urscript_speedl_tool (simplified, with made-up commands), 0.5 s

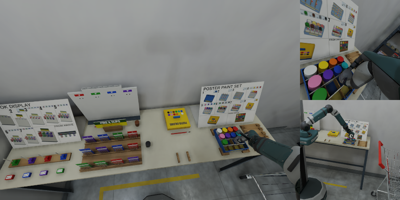R 549 741 292, -12 98 18, 83 0 55, 15, tips 15 26 124, 15 67 125, 7 44 63. Base. Head 83 52. Camera 825, 0 78 62, 100 0 0

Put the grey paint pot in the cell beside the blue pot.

speedl(in_tool([-0.014, -0.002, 0.061, 0.01, 0.00, 0.00]), a=5)
rq_move(255)
set_thumb([0.000, 0.000, 0.000])
set_index([0.000, 0.000, 0.000])
set_middle([0.000, 0.000, 0.000])
set_base([0.000, 0.000, 0.000])
set_head([0.00, 0.00])
